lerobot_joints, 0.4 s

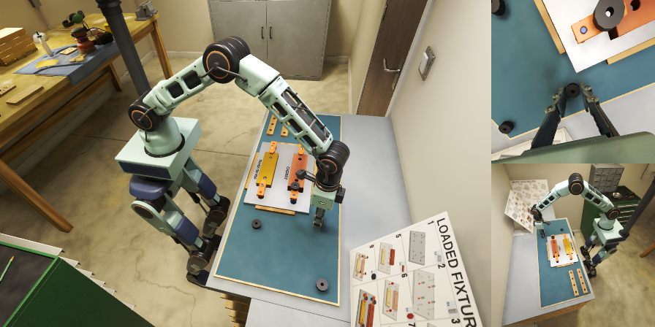R joints 5 52 -10 80 10 50 -9, 607 -120 35, 0 0 -100, 17 99 0, 30. Torso joints 404. Base. Camera 549 -608 786, -23 66 -72, 96 25 -8
{"j1.pos": 5.1, "j2.pos": 51.7, "j3.pos": -10.4, "j4.pos": 79.6, "j5.pos": 10.5, "j6.pos": 49.7, "j7.pos": -8.5, "grip.pos": 22, "t1.pos": 403.5, "forward.pos": 0.0, "left.pos": 0.0, "turn_left.pos": 0.0}

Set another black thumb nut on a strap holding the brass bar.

{"j1.pos": 5.0, "j2.pos": 49.9, "j3.pos": -10.5, "j4.pos": 79.6, "j5.pos": 10.1, "j6.pos": 51.4, "j7.pos": -8.8, "grip.pos": 16, "t1.pos": 403.6, "forward.pos": 0.0, "left.pos": 0.1, "turn_left.pos": 0.0}
